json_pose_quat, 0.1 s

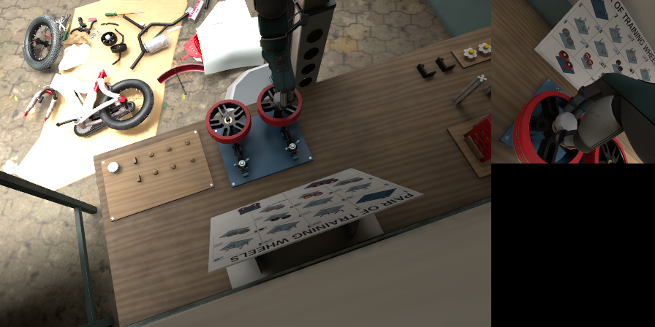R 142 406 132, 9 -1 -100, 11 99 0, 27, tips 15 25 124, 24 66 126, 7 68 125. Base. Camera 328 808 825, -5 -35 -94, -94 33 -7
{"arm": {"position": [0.142, 0.406, 0.132], "rotation": [0.044, 0.054, 0.998, -0.003], "gripper": 0.027, "thumb": [0.015, 0.025, 0.124], "index": [0.024, 0.066, 0.126], "middle": [0.007, 0.068, 0.125]}, "base": [0.000, 0.000, 0.000]}

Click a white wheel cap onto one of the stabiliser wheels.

{"arm": {"position": [0.142, 0.406, 0.125], "rotation": [0.045, 0.055, 0.997, -0.003], "gripper": 0.012, "thumb": [0.017, 0.038, 0.121], "index": [0.023, 0.059, 0.124], "middle": [0.006, 0.063, 0.123]}}
